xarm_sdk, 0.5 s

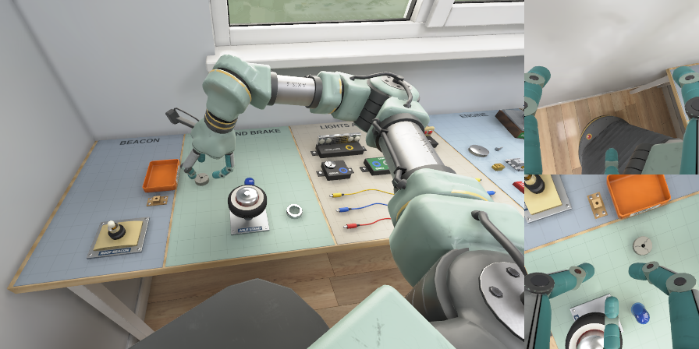R 529 -164 132, 32 24 -92, 30 -94 -14, 46, tips 0 -31 147, 27 15 147, -27 16 147. L 44 383 411, 52 35 -78, 85 -18 49, 142, tips 0 82 147, 71 -41 147, -71 -41 147. Base. Head -33 44. Camera 93 -46 524, 61 -39 -69, -54 -84 0
right.set_servo_cartesian([529.2, -163.7, 132.4, -171.2, -21.8, 14.2])
right.set_gripper_position(275)
right.move_thumb(0.0, -31.1, 146.8)
right.move_index(26.8, 15.4, 146.8)
right.move_middle(-26.6, 15.6, 146.8)
left.set_servo_cartesian([44.3, 383.0, 410.6, 148.0, -22.7, 92.0])
left.set_gripper_position(850)
left.move_thumb(0.0, 82.0, 146.6)
left.move_index(71.1, -41.0, 146.5)
left.move_middle(-71.1, -41.0, 146.5)
base.move(0.0, 0.0, 0.0)
head.move(-32.9, 43.6)

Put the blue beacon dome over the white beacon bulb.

right.set_servo_cartesian([518.2, -267.7, 114.6, -178.8, -2.4, 11.8])
right.set_gripper_position(276)
right.move_thumb(0.0, -30.8, 146.7)
right.move_index(27.0, 15.8, 147.0)
right.move_middle(-26.7, 15.5, 146.8)
left.set_servo_cartesian([44.6, 383.6, 410.4, 148.0, -22.8, 92.0])
